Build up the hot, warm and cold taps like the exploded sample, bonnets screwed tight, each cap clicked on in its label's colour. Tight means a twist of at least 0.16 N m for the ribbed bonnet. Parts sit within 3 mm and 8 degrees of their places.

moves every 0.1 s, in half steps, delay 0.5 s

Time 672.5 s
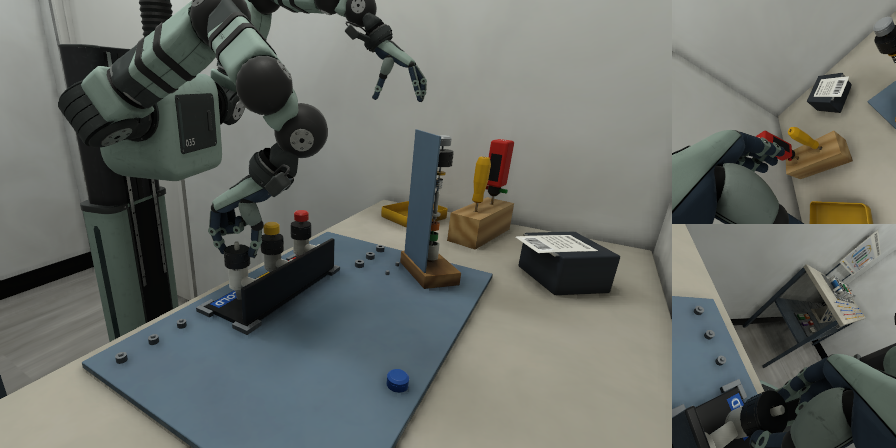C520 R465563386500600500403500523020t513516604i513561605m505537557r491535550e454480424 L535510483500600500404499527081t513510603i518411604m503411605r489410602e454453533

R496500497500536500500
R496500497499580498500t501504500
R496500497499604498500
R496500500502608499500t502505500i501495499
R497498504502608499500i501494499
R500498504500608500500t502506500i501493499r500500499
R499498503500608500500t502506499m500500499
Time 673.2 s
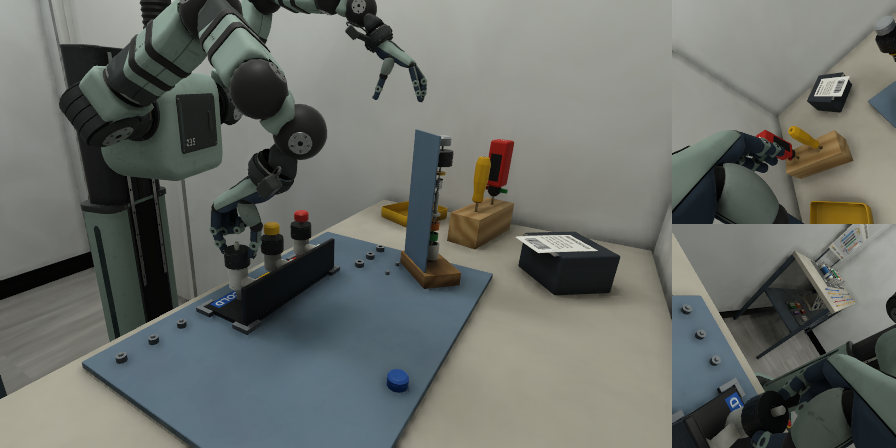C520 R466563386500600500409500541020t511516604i513561605m505537557r491535550e452479418 L535510484499600500404499527081t513510603i518411604m503411605r489410602e454453533

R497498504499608498500t502508499i500492499r500501498
R497500504499608498500m500500498e426466493
R499500503500608500500
R498498501500608500500t502506499i501494499
R498500501500608500500t502505499i501495499e472462535
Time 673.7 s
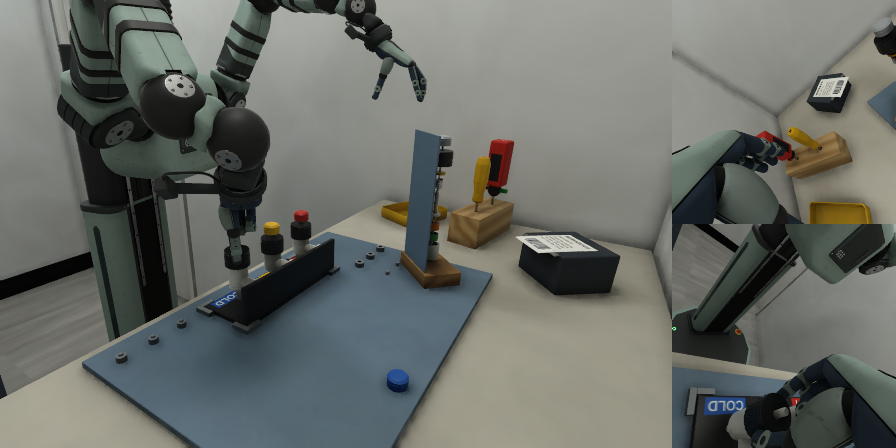C520 R465563385499600500487500599020t512516605i513561605m505537556r491535550e430473392 L535510483499600500404499527081t513510603i518411604m503411605r489410602e454453533

R498500501500608500500t502503499i500496499m500500502r500499501e513460560
R498500501500610500500t502504500i500495499r500499502e544460583
R499498503500608500500t501506499i500491498e554468592
R499498503499604503500r500501500
R498500501498572501500m500500499
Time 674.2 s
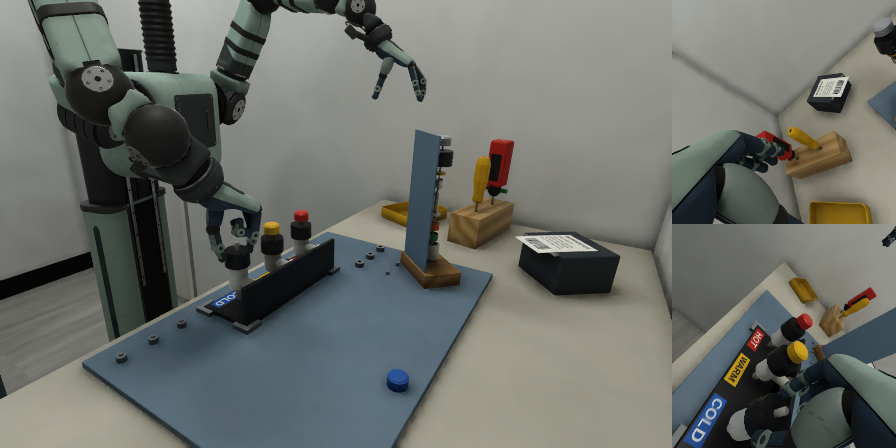C520 R465563385500600500579500562019t512517605i513561606m505537554r491536548e410464392 L535510483499600500404499527081t513510603i518411604m503411605r489410602e454453533

R498498501499530498500m500500498r500501499
Rt502507499r500500499
hold
Rt501506499i501493499r500500499
Rt500503500i501497500
